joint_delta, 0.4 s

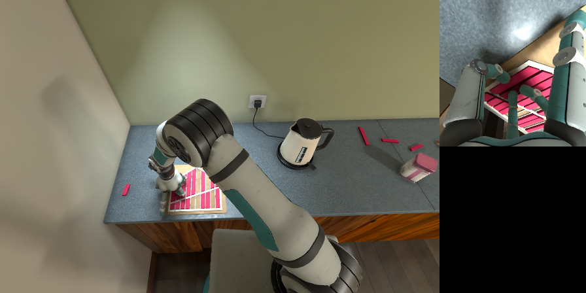R joints -51 54 97 0 29 136, 397 422 23, 0 0 -100, 9 -100 0, 27, tips 0 -22 133, 109 -36 133, 12 18 133, -12 17 133, -110 -36 131. Torso joints 868. Base. Camera 15 195 905, 59 3 -81, 6 -100 0

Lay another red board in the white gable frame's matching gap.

R483546349471598577501t500500500i504500497m500500500r500500500l497499498 B500500500
